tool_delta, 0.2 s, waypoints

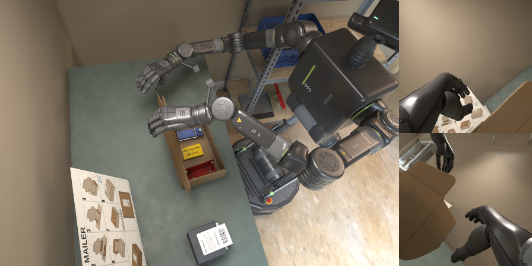R -112 939 669, -48 60 -64, -37 -80 -47, 90, tips 15 -6 125, 21 99 126, 4 99 125, -13 99 122, -27 100 105. L -56 785 427, -49 87 -4, 87 50 7, 20, tips 15 -29 124, 21 -64 125, 4 -64 126, -12 -64 122, -27 -67 109. Base. Camera 1960, 8 88 46, 100 -9 0

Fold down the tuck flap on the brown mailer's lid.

R497505514500500500499r500500500l500500500 L499499501500500500499t500500500l500500500 B500500500
